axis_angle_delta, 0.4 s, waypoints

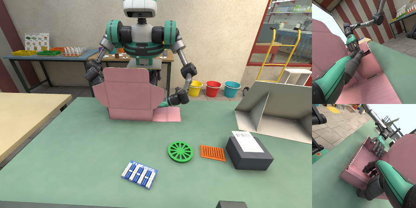R 483 -108 823, 0 1 -100, 1 100 1, 59, tips 15 14 124, 21 83 125, 3 93 128, -13 81 122, -28 83 110. L 473 112 789, -14 -45 -88, -6 89 -45, 29, tips 53 -104 74, 27 -143 97, 4 -153 102, -17 -144 97, -40 -124 84. Base. Camera 1207 195 1297, -84 -7 -53, -8 100 1

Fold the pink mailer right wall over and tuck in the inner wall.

right position: 0.0 -0.4 -1.0; rotation: -0.91 0.32 -0.25 1.3; gripper: 5.2; thumb: 0.0 -0.1 0.0; index: 0.0 -0.4 0.1; middle: 0.1 -1.1 -0.2; ring: 0.0 0.0 0.0
left position: -0.2 0.1 -1.2; rotation: 0.65 0.76 0.00 0.7; gripper: 3.0; thumb: -0.2 0.1 0.3; index: 0.0 0.0 0.0; middle: 0.0 0.0 0.0; ring: 0.0 0.0 0.0; little: 0.0 0.0 0.1
base: 0.0 0.0 0.0
